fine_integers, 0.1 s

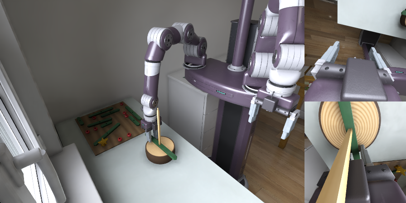R 436 -100 847, 1 0 -100, 100 4 1, 33. L 282 347 1120, 0 0 -100, 0 -100 0, 94. Base. Camera 842 544 1529, -47 -71 -52, -81 58 -6
43585,-10010,84673,21758,22613,137,3281,28190,34727,112016,-31396,-6,-17,9400,0,0,0

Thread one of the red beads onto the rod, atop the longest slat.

43716,-11539,86134,21833,22486,174,3281,28208,34712,112015,-31388,-6,-19,9400,3,22,-1
